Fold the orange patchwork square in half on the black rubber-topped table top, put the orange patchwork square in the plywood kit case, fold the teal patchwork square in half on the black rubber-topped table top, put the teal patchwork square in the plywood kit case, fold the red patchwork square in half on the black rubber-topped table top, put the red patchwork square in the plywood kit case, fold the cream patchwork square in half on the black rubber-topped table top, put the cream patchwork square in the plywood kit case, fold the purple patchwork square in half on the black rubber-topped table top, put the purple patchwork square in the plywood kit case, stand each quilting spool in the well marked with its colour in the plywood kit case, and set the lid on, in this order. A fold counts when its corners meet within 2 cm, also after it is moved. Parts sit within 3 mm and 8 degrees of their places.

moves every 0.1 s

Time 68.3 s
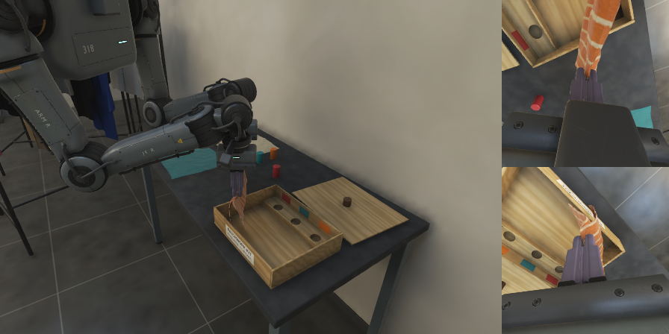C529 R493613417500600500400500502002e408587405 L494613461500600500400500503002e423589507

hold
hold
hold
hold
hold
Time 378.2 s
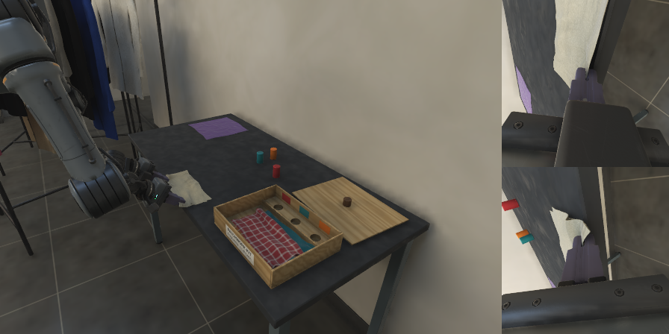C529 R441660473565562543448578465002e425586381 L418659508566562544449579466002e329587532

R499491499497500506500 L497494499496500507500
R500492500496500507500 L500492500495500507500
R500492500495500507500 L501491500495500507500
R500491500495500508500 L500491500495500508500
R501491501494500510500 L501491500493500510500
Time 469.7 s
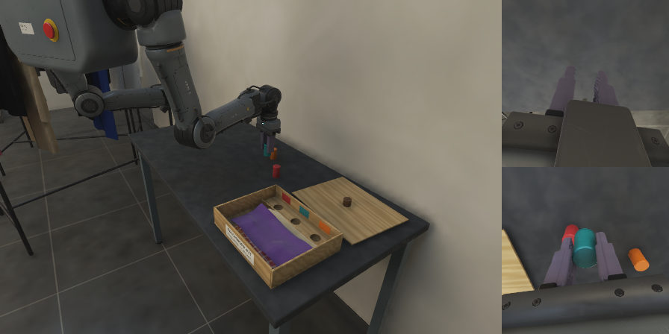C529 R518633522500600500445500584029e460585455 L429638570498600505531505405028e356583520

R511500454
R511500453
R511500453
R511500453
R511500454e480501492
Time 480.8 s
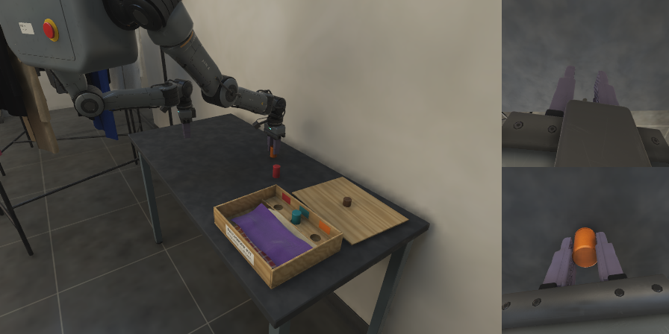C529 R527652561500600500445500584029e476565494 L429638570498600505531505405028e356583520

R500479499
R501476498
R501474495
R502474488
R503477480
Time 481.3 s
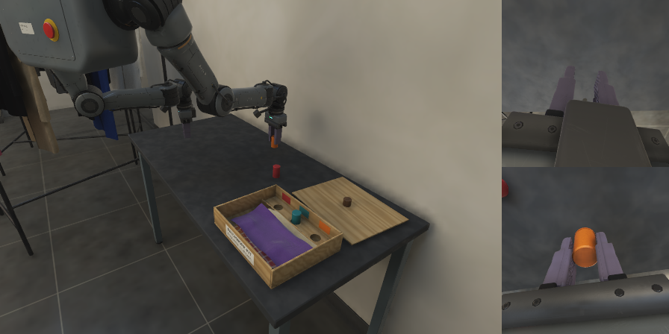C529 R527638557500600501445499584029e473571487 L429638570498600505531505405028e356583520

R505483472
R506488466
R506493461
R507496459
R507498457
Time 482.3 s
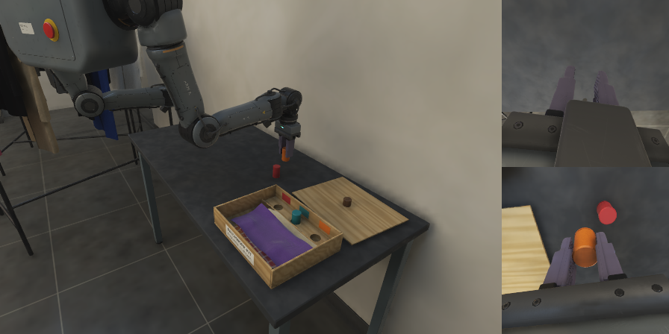C529 R535633511500600500445500584029e464584458 L429638570499600505531505405028e356583520

R507501451
R508500451
R509500451
R508500452
R508500452
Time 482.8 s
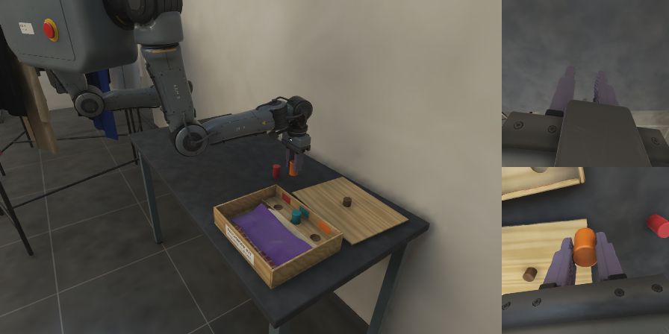C529 R540633484500600500445500584029e457586450 L429638570498600505531505405028e356583520

R508500451
R508500452
R507500453
R507500455
R508500455
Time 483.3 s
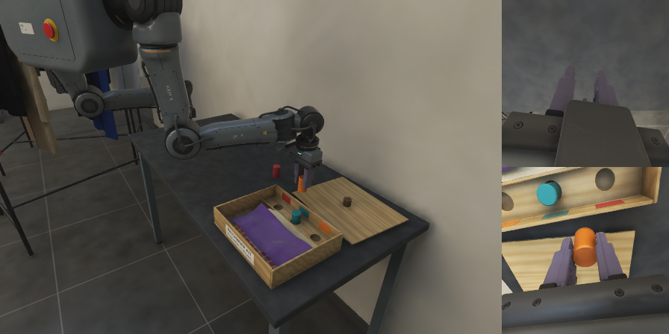C529 R544633458500600500445500584029e454587446 L429638570498600505531505405028e356583520

R508501457
R507501458
R506501460
R506502463
R506505465
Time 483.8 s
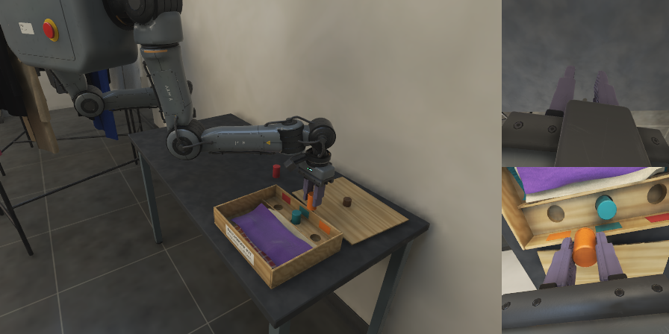C529 R548634436500600500445500583029e457586445 L429638570499600505531505405028e356583520

R506507468
R505511473
R503516479
R502519488
R501520495
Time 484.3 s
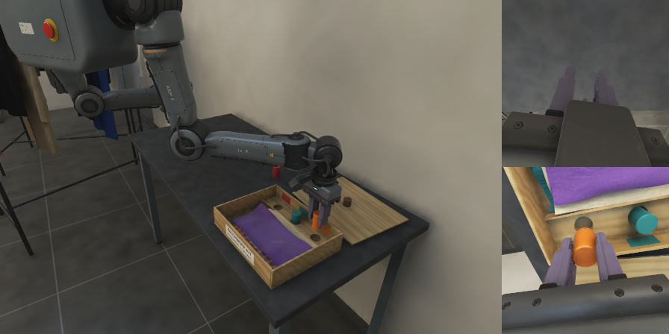C529 R550642424500600500445500583029e461586443 L429638569498600505531505405028e356583520

R500519498
R500515499
R500508500
hold
hold
hold
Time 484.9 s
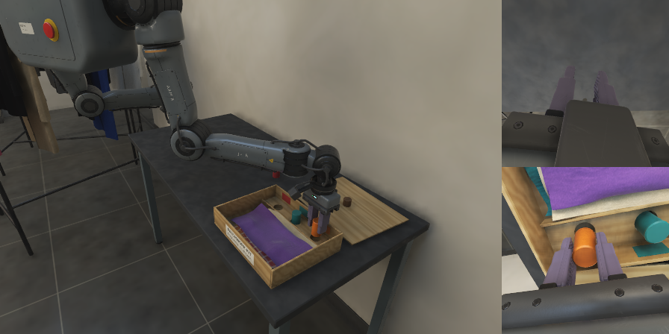C529 R550647424500600500445500584029e461586442 L429638570498600505531506405028e356583520

R500502500
R500505500
R500506500
R500506500
R500507500
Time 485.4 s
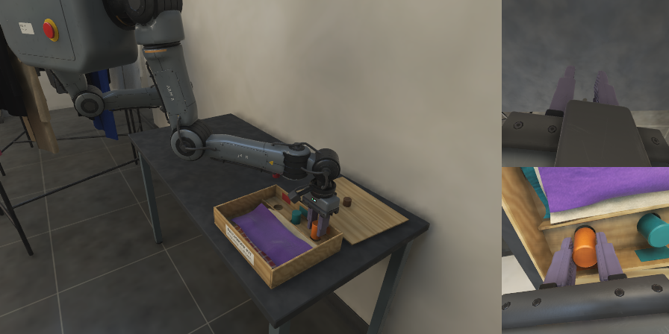C529 R550650424500600500445500584029e461586442 L429638570498600505531506405028e356583520

R500508500
R500508500
R500507500
R500506500
R500505500
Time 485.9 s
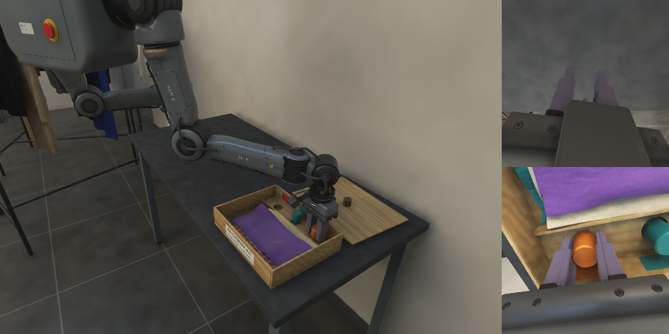C529 R550654424500600500445500584029e462585442 L429638570498600505531506405028e356583520

hold
hold
R500501500500500500517
hold
hold
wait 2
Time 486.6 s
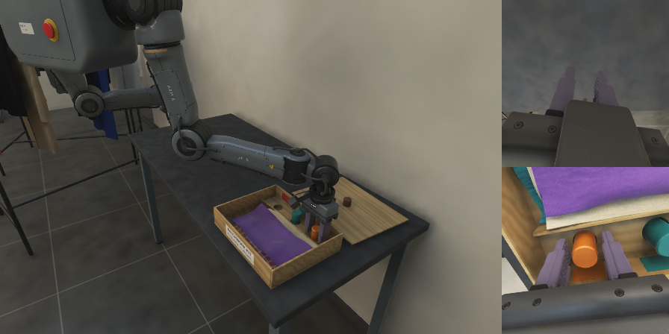C529 R550655424500600500445500584046e462585442 L429638570498600505531505405028e356583520

hold
hold
R500500500
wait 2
R500494500
R499487500
R499482500
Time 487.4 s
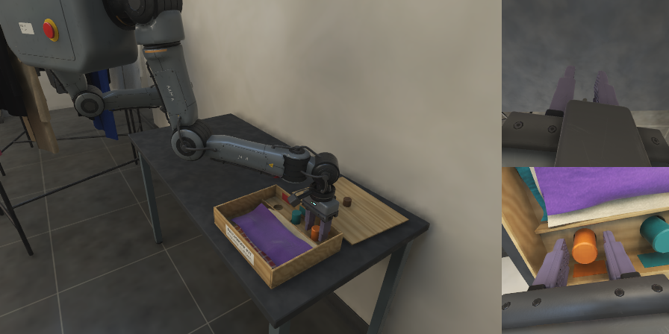C529 R550652424500600500445500584046e461586442 L429638570498600505531506405028e356583520

R499479501
R500477504
R499476508
R497479517
R494484525500500500503
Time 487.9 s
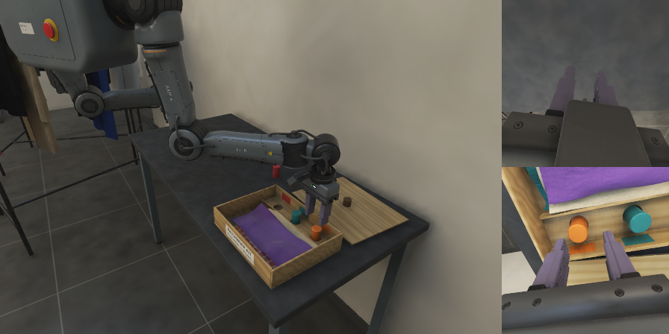C529 R549640428500600500445500584046e459586443 L429638569498600505531505405028e356583520

R492491532
R492495535
R492497538
R491499539
R490500540
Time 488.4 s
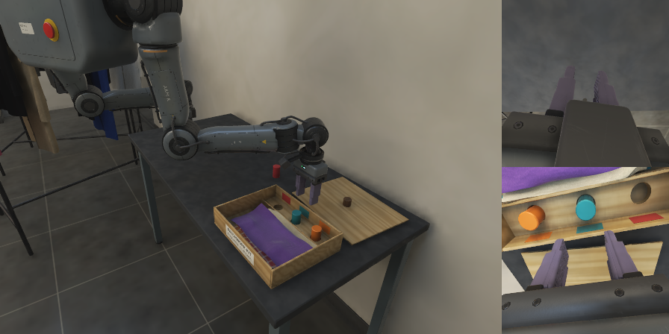C529 R544636448500600500445501584049e453587445 L429638570498600505531506405028e356583520

R490500542
R491500543
R491500543500500500503
R490500544
R490500544
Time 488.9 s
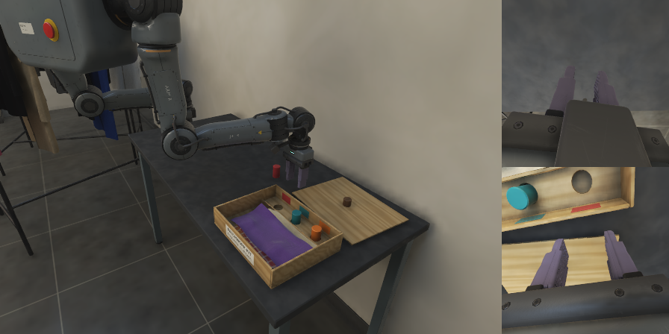C529 R538636472500600499445501584049e452587446 L429638570498600505531506405028e356583520

R490500544
R491500543501500500504
R491500543
R491500542
R491500541
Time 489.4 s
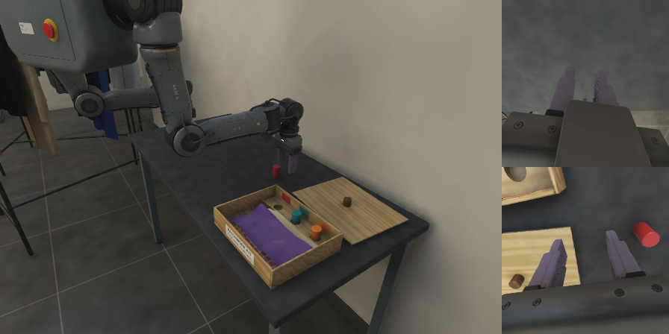C529 R533637495500600500445501584053e455586449 L429638570498600505531506405028e356583520

R491502540
R491503539
R492505536
R493511531
R494517526500499500503
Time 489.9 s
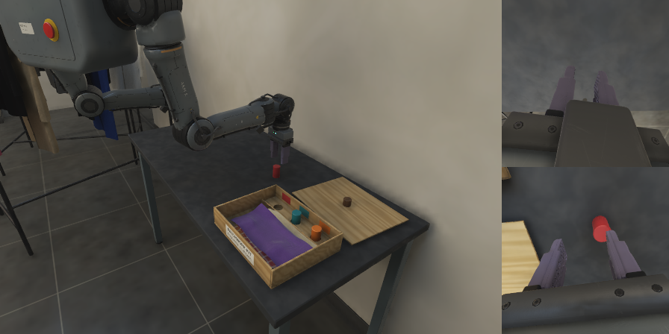C529 R528640516500600500445500584053e460585457 L429638570498600505531506405028e356583520

R495522517
R498524509501500500500
R499524503
R500522501
R500518500
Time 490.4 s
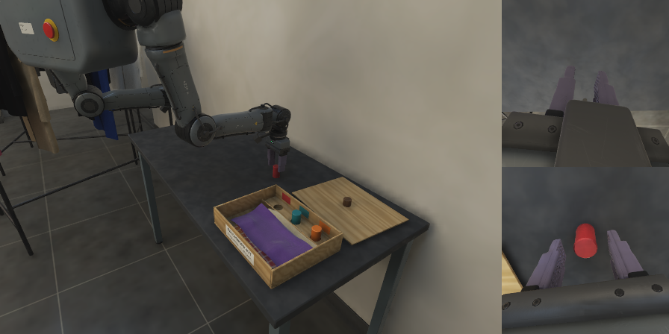C529 R527652521500600500445500583056e461584461 L429638570498600505531506405028e356583520

R500514500
R500508500
hold
hold
R500500500500500500495
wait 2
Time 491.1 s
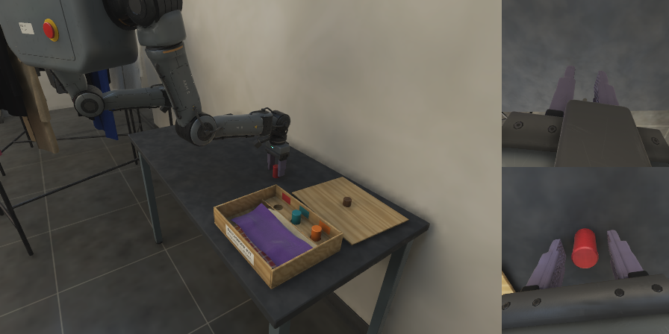C529 R527656521500600500445500583056e461584462 L429638570498600505531506405028e356583520

hold
hold
R500500499500500500495
hold
R500500500500500500495
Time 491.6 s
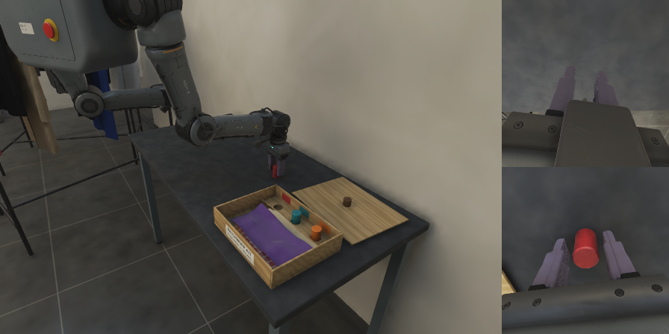C529 R527656521500600500445500583041e461584462 L429638570498600505531506405028e356583520

hold
R500500500500500500495
hold
R500500500500500500495
hold
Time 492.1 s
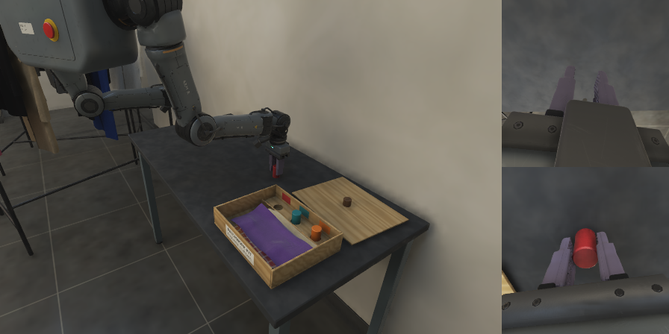C529 R527656521500600500445500583031e461584462 L429638570498600505531506405028e356583520

R500500500500500500495
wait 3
R500500500500500500495
hold
hold
R500494500
R500487500
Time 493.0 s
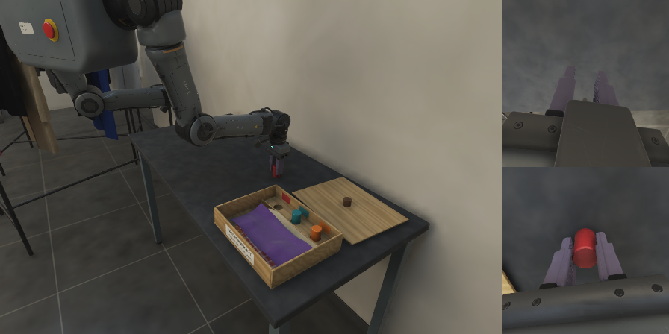C529 R527655521500600500445500583029e461584461 L429638570498600505531506405028e356583520

R500482500
R500479500
R500475499
R501472497
R500471492
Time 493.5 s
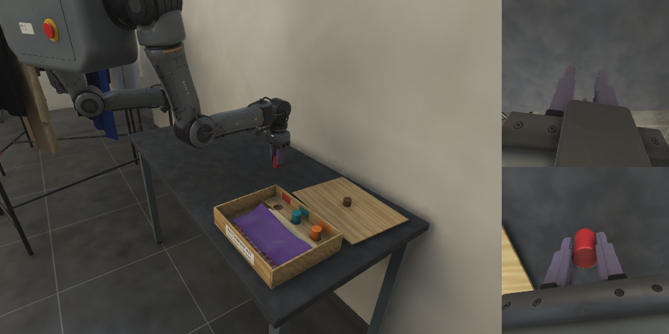C529 R527642520500600500445500583029e460585459 L429638570498600505531505405028e356583520

R499473485
R499481474
R499489466
R498496461
R498499460
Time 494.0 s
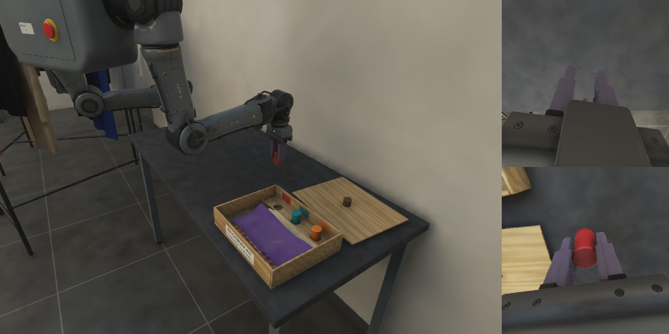C529 R527633505500600501445500583029e455586450 L429638570498600505531505405028e356583520

R498500459
R498500459
R498500459
R498501460
R498501461
